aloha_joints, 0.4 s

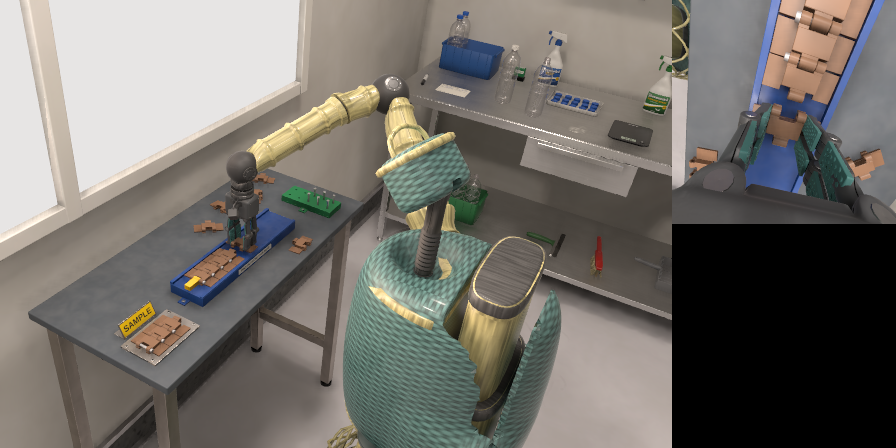R joints 135 35 55 117 120 71 -25, 619 -92 62, 0 0 -100, 100 1 0, 42. Torso joints 472. Base. Camera -268 1087 1100, 38 -75 -55, -86 -50 9
[2.348, 0.614, 0.961, 2.046, 2.096, 1.233, -0.440, 0.37, 0.472, 0.000, 0.000, 0.000]

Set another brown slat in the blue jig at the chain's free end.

[2.333, 0.605, 0.955, 2.040, 2.085, 1.219, -0.438, 0.28, 0.472, 0.000, 0.000, 0.000]
